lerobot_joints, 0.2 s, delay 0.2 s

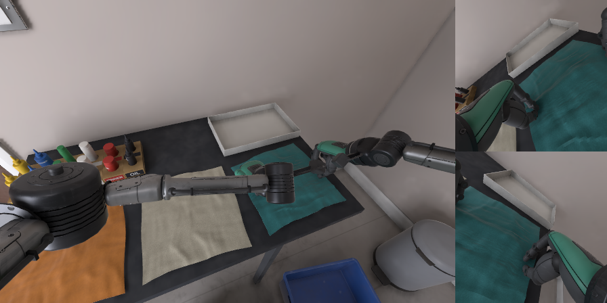R joints 57 84 -77 109 62 -30 27, 468 -347 15, 0 6 -100, 98 20 1, 11, tips 15 27 124, 23 47 124, 6 61 124, -10 40 66, -21 39 60. L joints 70 -1 -95 89 27 -91 106, 428 -147 14, 2 -7 -100, -98 -19 -1, 7, tips 14 -36 124, 23 -45 124, 6 -71 124, -10 -40 66, -21 -39 59. Torso joints 259. Base. Head -9 41. Camera 129 -12 511, 67 -11 -74, -15 -99 2
{"right_j1.pos": 56.6, "right_j2.pos": 83.8, "right_j3.pos": -77.3, "right_j4.pos": 109.2, "right_j5.pos": 62.4, "right_j6.pos": -29.7, "right_j7.pos": 27.3, "right_grip.pos": 12, "right_thumb_x.pos": 15.1, "right_thumb_y.pos": 27.5, "right_thumb_z.pos": 123.5, "right_index_x.pos": 23.5, "right_index_y.pos": 46.8, "right_index_z.pos": 124.3, "right_middle_x.pos": 5.8, "right_middle_y.pos": 61.0, "right_middle_z.pos": 124.5, "right_ring_x.pos": -9.7, "right_ring_y.pos": 39.9, "right_ring_z.pos": 66.0, "right_little_x.pos": -21.0, "right_little_y.pos": 38.8, "right_little_z.pos": 59.7, "left_j1.pos": 70.2, "left_j2.pos": -0.8, "left_j3.pos": -95.2, "left_j4.pos": 88.6, "left_j5.pos": 26.8, "left_j6.pos": -90.7, "left_j7.pos": 105.5, "left_grip.pos": 8, "left_thumb_x.pos": 13.9, "left_thumb_y.pos": -35.7, "left_thumb_z.pos": 123.8, "left_index_x.pos": 22.7, "left_index_y.pos": -44.8, "left_index_z.pos": 123.8, "left_middle_x.pos": 6.0, "left_middle_y.pos": -71.1, "left_middle_z.pos": 124.2, "left_ring_x.pos": -9.7, "left_ring_y.pos": -40.0, "left_ring_z.pos": 65.9, "left_little_x.pos": -21.1, "left_little_y.pos": -38.7, "left_little_z.pos": 59.1, "t1.pos": 258.8, "forward.pos": 0.0, "left.pos": 0.0, "turn_left.pos": 0.0, "pan.pos": -8.5, "tilt.pos": 41.3}

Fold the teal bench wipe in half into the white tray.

{"right_j1.pos": 56.8, "right_j2.pos": 84.1, "right_j3.pos": -77.2, "right_j4.pos": 109.4, "right_j5.pos": 63.8, "right_j6.pos": -29.9, "right_j7.pos": 25.8, "right_grip.pos": 0, "right_thumb_x.pos": 16.0, "right_thumb_y.pos": 45.2, "right_thumb_z.pos": 120.0, "right_index_x.pos": 21.5, "right_index_y.pos": 41.8, "right_index_z.pos": 122.3, "right_middle_x.pos": 5.8, "right_middle_y.pos": 53.1, "right_middle_z.pos": 122.6, "right_ring_x.pos": -9.7, "right_ring_y.pos": 40.9, "right_ring_z.pos": 64.0, "right_little_x.pos": -21.0, "right_little_y.pos": 38.8, "right_little_z.pos": 57.7, "left_j1.pos": 70.4, "left_j2.pos": -1.3, "left_j3.pos": -94.8, "left_j4.pos": 88.3, "left_j5.pos": 27.1, "left_j6.pos": -91.9, "left_j7.pos": 105.8, "left_grip.pos": 0, "left_thumb_x.pos": 14.8, "left_thumb_y.pos": -42.7, "left_thumb_z.pos": 124.6, "left_index_x.pos": 23.5, "left_index_y.pos": -46.8, "left_index_z.pos": 124.4, "left_middle_x.pos": 6.1, "left_middle_y.pos": -73.9, "left_middle_z.pos": 125.1, "left_ring_x.pos": -9.8, "left_ring_y.pos": -40.1, "left_ring_z.pos": 66.1, "left_little_x.pos": -20.9, "left_little_y.pos": -38.7, "left_little_z.pos": 59.2, "t1.pos": 258.5, "forward.pos": -0.1, "left.pos": 0.0, "turn_left.pos": 0.0, "pan.pos": -8.7, "tilt.pos": 41.3}
